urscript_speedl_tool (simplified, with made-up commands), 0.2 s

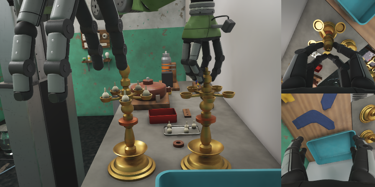R -70 49 288, 0 100 0, 31 0 95, 126, tips 18 -74 147, 18 74 147, -18 74 147, -18 -74 147. L 148 139 637, 0 100 0, -85 0 -53, 22, tips 19 19 147, 18 -19 146, -18 -8 147, -18 5 147. Base. Camera 391, -2 27 96, 100 6 0

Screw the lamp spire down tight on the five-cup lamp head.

right: speedl(in_tool([0.000, 0.000, 0.000, 0.00, 0.00, 0.00]), a=5)
right: rq_move(0)
right: set_thumb([0.000, 0.000, 0.000])
right: set_index([0.000, 0.000, 0.000])
right: set_middle([0.000, 0.000, 0.000])
right: set_ring([0.000, 0.000, 0.000])
left: speedl(in_tool([0.007, 0.026, 0.003, 0.00, 0.00, -1.68]), a=5)
left: rq_move(207)
left: set_thumb([0.000, 0.008, 0.002])
left: set_index([0.000, -0.009, 0.002])
left: set_middle([0.000, -0.010, 0.003])
left: set_ring([0.000, 0.011, 0.002])
set_base([0.000, 0.000, 0.00])
